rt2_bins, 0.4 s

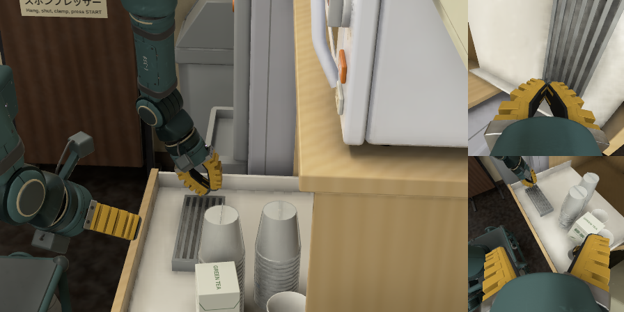R 409 -189 259, 33 66 -67, 92 -39 8, 87. L 529 204 63, 47 -1 -88, -88 1 -47, 0. Camera 640 -1016 871, -4 85 -52, 100 6 1

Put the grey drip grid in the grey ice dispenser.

0 128 128 128 128 128 128 1 128 128 122 128 128 128 255
